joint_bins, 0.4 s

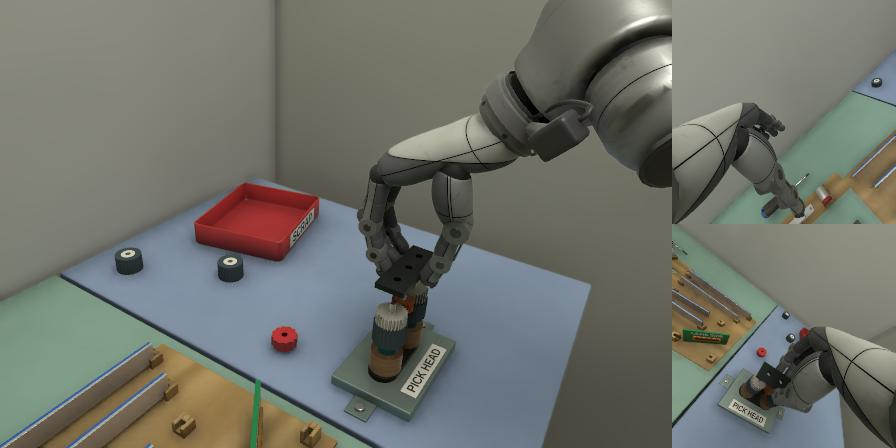R joints 11 51 -32 135 24 -78 46, 508 -263 972, 0 0 -100, 98 19 0, 23, tips 15 30 135, 24 69 136, 6 70 136, -11 70 131. L joints 43 38 -34 119 31 -100 55, 649 183 1101, 0 0 -100, -100 0 0, 104, tips 9 10 133, 25 -112 135, 6 -113 135, -11 -113 131. Torso joints 841. Base. Camera 302 77 1220, 58 -67 -48, -74 -67 5

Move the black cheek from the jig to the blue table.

160 113 119 108 135 116 129 20 128 128 128 128 128 128 128 128 128 128 128 128 128 128 128 128 128 128 128 255 128 128 128 128 128 128 128 128 128 128 128 128 128 128 128 128
